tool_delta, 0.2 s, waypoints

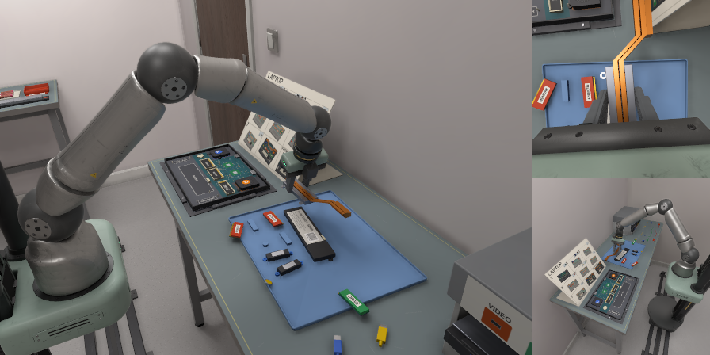R 57 547 926, -16 93 34, 90 0 43, 39. Base. Camera 648, -2 49 87, 100 5 0

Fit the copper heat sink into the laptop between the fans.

R552473511500500500492 B500500500
